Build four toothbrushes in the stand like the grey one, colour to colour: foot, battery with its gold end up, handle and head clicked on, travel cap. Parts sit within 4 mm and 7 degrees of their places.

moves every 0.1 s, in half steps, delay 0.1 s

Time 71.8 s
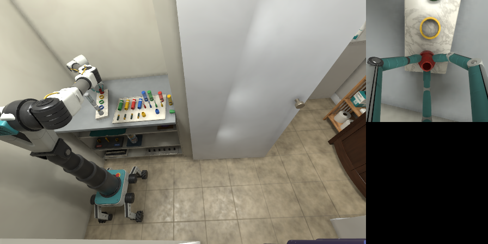C554 R292742519499600499401500516023t500482698i515509698m484509699e345650445

Rt500506498i490496497m511495496
Rt500501500i500500501m500500501
Rt500499500i501500500m499500500
Rt500498500i501501500m499500500
Rt500498500i501501499m499501499
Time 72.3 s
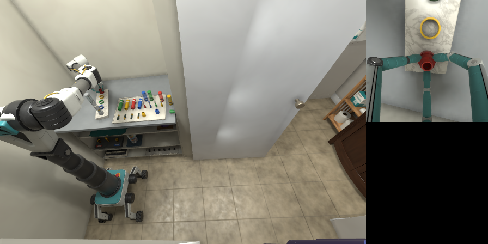C554 R292741519499600499401500516027t500480699i517510699m482510699e345650446

Rt500497500i502501500m498501500
Rt500494500i506503500m494504500
Rt500494501
Ri505503501
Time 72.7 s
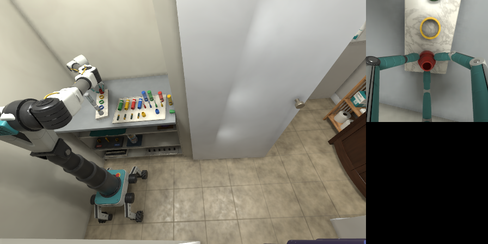C554 R292742519499600499401500516037t500475699i521512699m478512699e345650445

Rt500498501
Rt500499500
Rm499500501
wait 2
R498470496
R502442495
R519422483
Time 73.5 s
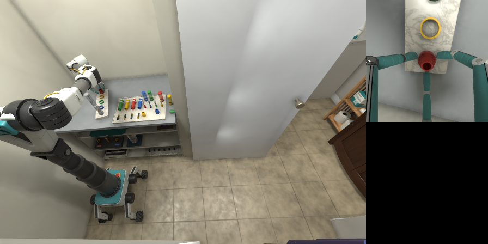C554 R291740519499600499401500516044t500472699i524514700m475514700e346648446

R543424468500496500500
R573436448500494500500
R595448434500492500500e647478487
R610460423498490501500
